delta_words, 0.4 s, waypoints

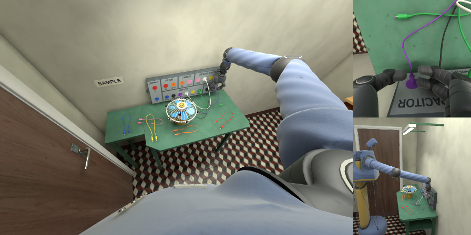R 379 761 922, -2 99 12, -99 0 -12, 22, tips 0 -23 159, 15 22 160, -15 21 160. Base. Head -12 53. Camera 850, 0 80 60, 100 0 0

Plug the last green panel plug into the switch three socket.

R right 12 down 12 near 57 tipnear 2 cw 32 tipleft 1 close 1t500499500i500500500m500500500
